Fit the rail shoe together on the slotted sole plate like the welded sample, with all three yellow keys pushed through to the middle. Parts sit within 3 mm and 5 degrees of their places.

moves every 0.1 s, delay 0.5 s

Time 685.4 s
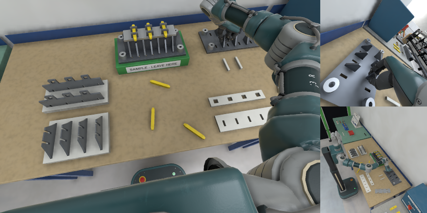C564 R575622401508600503598491517001t516538624i525555625m507554626r490543556l478542551e578563319 E490564

Rt500499500i500502500m500502500
Rt500499500i500502500m500502500
Rt500498500i500503500m500502500
Rt500494500i500506500m500507500r500499502l500500501
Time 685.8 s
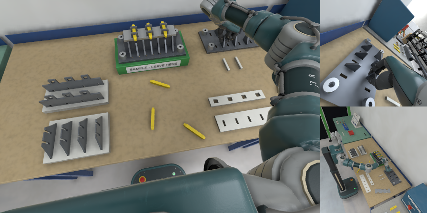C564 R575622401508600503598491517002t516538625i525555626m506554626r490543556l478542551e578563319 E490564

Rr500498504
Ri499503500m500504500r500499503l501498505
Rt500499500r500499506l500499503
R499498499l501497504
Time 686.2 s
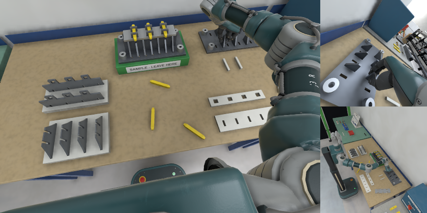C564 R575622401508600503598491517006t516536625i525557626m507557626r490543556l478542551e578563319 E490564

R499492499r500500504l501498503
R499486499r500500502l501499503
R499478499r500500502
R498474498e502488500
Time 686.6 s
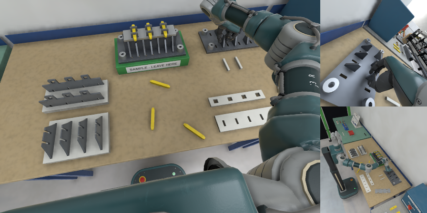C564 R575622401508600503598491517017t515531625i524562626m507563626r490541559l478540554e578563319 E490564

R494467497500497500500l500500501e505483499
R488463495500494501500
R480459492499489502500r500499501
R472459490499485503500
